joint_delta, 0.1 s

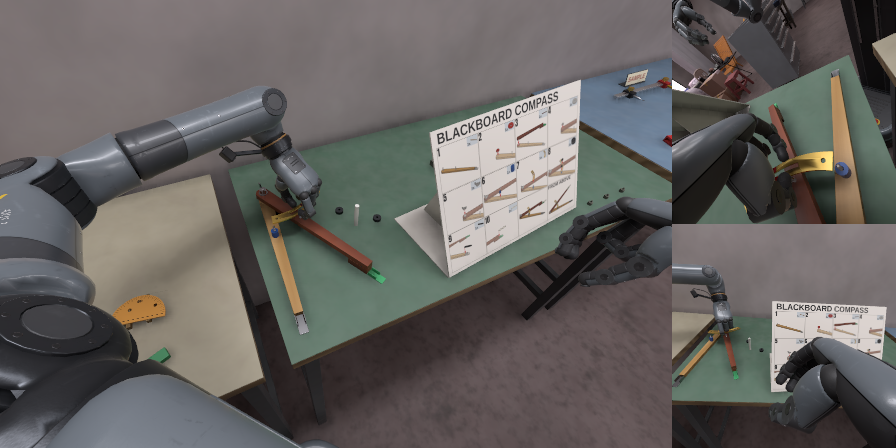R joints 16 50 5 135 86 -85 32, 454 -153 242, -25 44 -87, 87 49 0, 25, tips 16 26 124, 25 67 125, 6 68 125, -13 40 66. L joints 38 71 -38 93 112 -81 -80, 528 310 63, 3 3 -100, 19 98 4, 6, tips 17 -29 107, 25 -59 109, 6 -45 64, -14 -42 56. Torso joints 617. Base. Head 25 49. Camera 122 33 569, 60 28 -75, 42 -91 0

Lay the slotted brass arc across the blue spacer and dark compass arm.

R500500500499500500499499t500500500i500500500m500500500r500501499 L485506501507499508487494t501494497i499505497m500500500r500500500 B500500500
